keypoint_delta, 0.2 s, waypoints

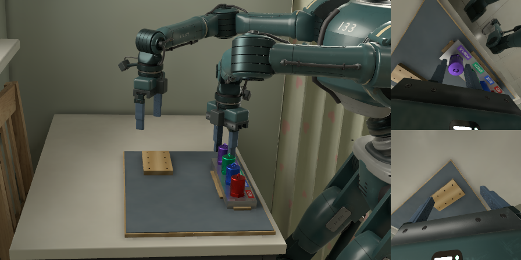R -100 504 1500, 0 100 0, 31 0 95, 110. L 103 554 1421, 0 100 0, 65 0 -76, 41. Base. Camera 622, 2 33 94, 100 -5 0

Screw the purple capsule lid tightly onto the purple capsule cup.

R501500500499501500499500499 L500499500518501524484501477 B499500500
